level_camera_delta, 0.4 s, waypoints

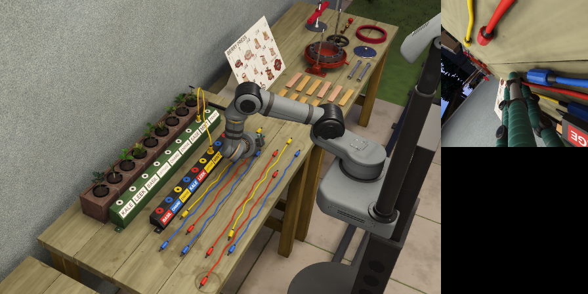R 210 1397 1664, 43 47 77, -23 88 -41, 16. Base. Camera 1417, 2 66 76, 100 -3 0

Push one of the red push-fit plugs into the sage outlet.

R472437497483526541490 B500500500
